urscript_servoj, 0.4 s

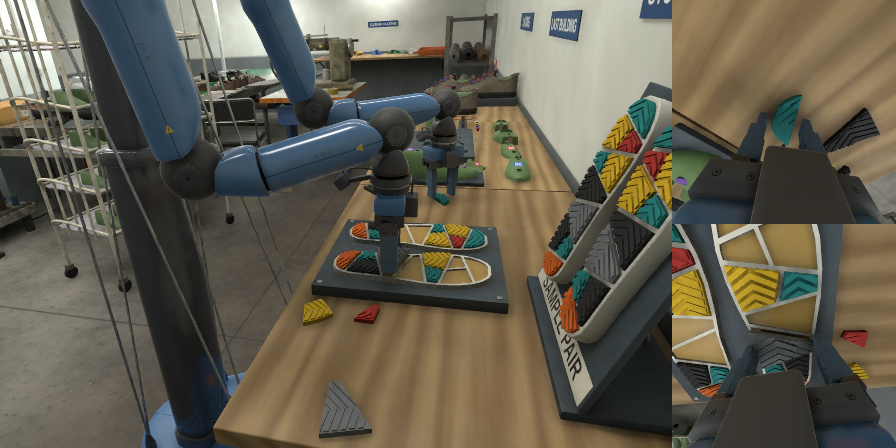R joints -23 2 100 0 -103 18, 420 -72 47, 0 0 -100, 8 -100 0, 80. L joints 17 12 83 0 -95 -75, 492 345 16, 0 0 -100, -84 -54 0, 46. Torso joints 791. Base. Camera 525 -781 432, -25 88 -41, 97 26 -5
servoj([-0.3991, 0.0401, 1.7539, -0.0009, -1.7955, 0.3208]) # right
rq_move(39) # right
servoj([0.3048, 0.2118, 1.4405, 0.0010, -1.6517, -1.3089]) # left
rq_move(129) # left
set_torso([0.791])
set_base([0.000, 0.000, 0.0000])

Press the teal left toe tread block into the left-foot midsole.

servoj([-0.4008, 0.0395, 1.7317, -0.0008, -1.7723, 0.3223]) # right
rq_move(73) # right
servoj([0.3047, 0.2132, 1.4174, 0.0009, -1.6300, -1.3087]) # left
rq_move(200) # left
set_base([0.000, 0.000, -0.0002])
